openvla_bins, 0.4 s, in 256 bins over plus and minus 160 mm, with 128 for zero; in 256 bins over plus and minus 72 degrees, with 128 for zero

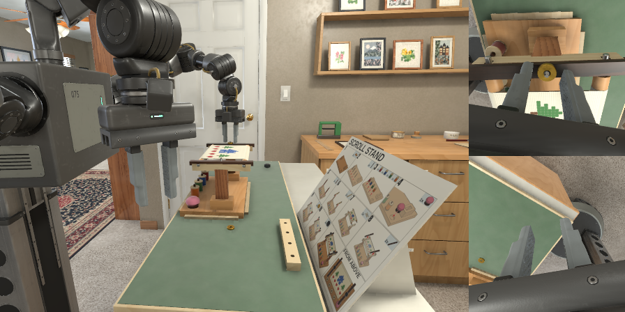R -109 50 359, 1 97 24, -77 16 -62, 31. L -16 -67 1049, 1 97 25, 94 8 -33, 32. Base. Camera 399, -1 -97 -24

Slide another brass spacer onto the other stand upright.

128 128 128 128 128 128 72 127 107 123 128 128 128 75 128 128 128
